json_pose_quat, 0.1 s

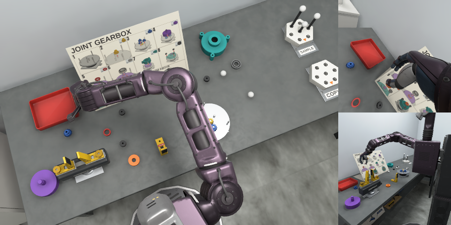R 579 33 206, -2 1 -100, 99 14 -1, 30, tips 12 18 104, 20 60 105, 6 61 105, -8 34 55, -18 33 50. Base. Camera 92 -20 1207, 27 -16 -95, -53 -85 0
{"arm": {"position": [0.579, 0.033, 0.206], "rotation": [0.008, -0.655, -0.755, 0.003], "gripper": 0.030, "thumb": [0.012, 0.018, 0.104], "index": [0.020, 0.060, 0.105], "middle": [0.006, 0.061, 0.105], "ring": [-0.008, 0.034, 0.055], "little": [-0.018, 0.033, 0.050]}, "base": [0.000, 0.000, 0.000]}

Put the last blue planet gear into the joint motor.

{"arm": {"position": [0.577, 0.084, 0.201], "rotation": [0.008, -0.591, -0.807, 0.003], "thumb": [0.013, 0.018, 0.104], "little": [-0.018, 0.033, 0.049]}}
